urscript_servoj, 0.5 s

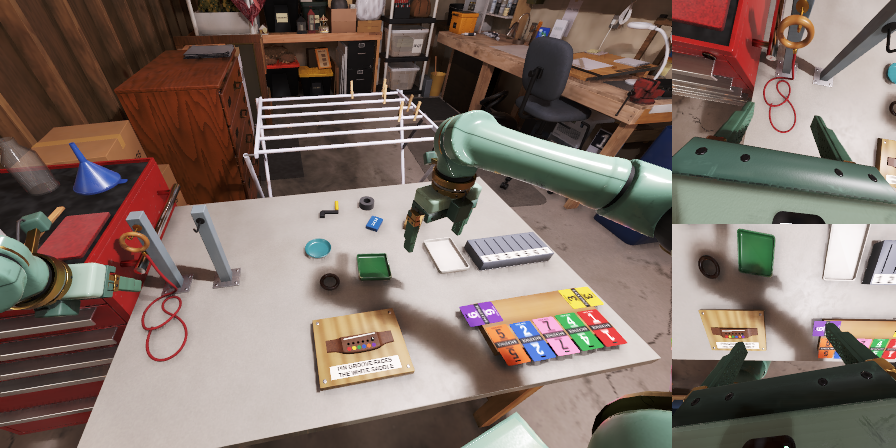R joints 65 70 -59 109 121 -118 75, 424 -380 237, 0 0 -100, 0 -100 0, 110. L joints 79 50 -83 107 76 -77 67, 560 217 224, 52 -12 -85, -27 -96 -4, 79. Torso joints 376. Base. Camera 130 -34 640, 68 -30 -67, -40 -92 0
servoj([1.1359, 1.2140, -1.0301, 1.8986, 2.1059, -2.0517, 1.3172]) # right
rq_move(0) # right
servoj([1.3822, 0.8783, -1.4519, 1.8603, 1.3349, -1.3380, 1.1658]) # left
rq_move(71) # left
set_torso([0.376])
set_base([0.000, 0.000, 0.0000])

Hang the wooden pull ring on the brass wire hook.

halt
